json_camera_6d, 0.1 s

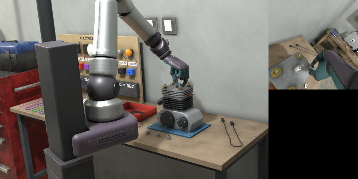R 204 -24 1671, 7 96 27, 92 4 -39, 4, tips 15 33 124, 16 60 125, 7 45 63, -11 43 56, -22 42 51. Base. Camera 1451, -7 -96 -26
{"arm": {"position": [0.204, -0.024, 1.671], "rotation": [0.383, -0.276, 0.881, 0.921, 0.044, -0.387], "gripper": 0.004, "thumb": [0.015, 0.033, 0.124], "index": [0.016, 0.060, 0.125], "middle": [0.007, 0.045, 0.063], "ring": [-0.011, 0.043, 0.056], "little": [-0.022, 0.042, 0.051]}, "base": [0.000, 0.000, 0.000]}

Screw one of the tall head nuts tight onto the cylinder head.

{"arm": {"position": [0.203, -0.024, 1.671], "rotation": [0.856, -0.196, 0.479, 0.512, 0.188, -0.838], "gripper": 0.000, "thumb": [0.019, 0.051, 0.118], "index": [0.018, 0.044, 0.119], "middle": [0.007, 0.045, 0.063], "ring": [-0.011, 0.043, 0.056], "little": [-0.022, 0.042, 0.051]}, "base": [0.000, 0.000, 0.000]}
